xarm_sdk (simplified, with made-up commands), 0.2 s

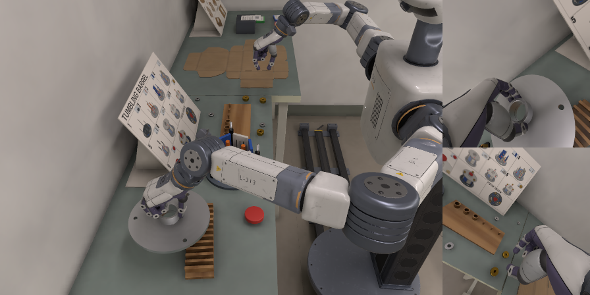R 440 -352 174, 0 0 -100, 100 0 0, 13, tips 15 27 124, 15 66 126, 6 43 74, -10 40 66, -21 40 59. L 665 340 141, 0 0 -100, -100 2 0, 43, tips 14 -17 124, 25 -75 125, 7 -74 125, -10 -42 56, -22 -41 52. Base. Camera 455 856 771, 11 -77 -63, -99 -10 -5
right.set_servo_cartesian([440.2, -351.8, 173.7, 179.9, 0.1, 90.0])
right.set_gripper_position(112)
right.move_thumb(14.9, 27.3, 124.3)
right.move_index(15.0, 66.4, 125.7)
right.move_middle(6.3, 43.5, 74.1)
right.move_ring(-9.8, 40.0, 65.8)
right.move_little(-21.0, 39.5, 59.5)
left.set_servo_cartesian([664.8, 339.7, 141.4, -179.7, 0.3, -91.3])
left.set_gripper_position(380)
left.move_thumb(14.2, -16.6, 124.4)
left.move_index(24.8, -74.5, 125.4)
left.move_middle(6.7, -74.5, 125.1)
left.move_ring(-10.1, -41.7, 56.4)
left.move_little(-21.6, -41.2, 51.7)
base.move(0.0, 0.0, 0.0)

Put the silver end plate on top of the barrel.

right.set_servo_cartesian([439.7, -352.3, 174.0, 179.9, 0.1, 90.0])
right.set_gripper_position(113)
right.move_thumb(14.5, 27.2, 124.3)
right.move_index(14.8, 66.1, 125.6)
right.move_middle(6.2, 43.3, 73.5)
right.move_little(-20.7, 39.5, 59.6)
left.set_servo_cartesian([636.8, 286.1, 158.4, -179.7, 0.3, -86.3])
left.set_gripper_position(252)
left.move_thumb(18.8, -58.9, 110.0)
left.move_index(21.8, -52.5, 119.5)
left.move_middle(5.8, -53.2, 117.3)
left.move_ring(-10.4, -42.0, 55.7)
left.move_little(-21.0, -40.5, 52.3)
base.move(0.0, 0.1, 0.0)
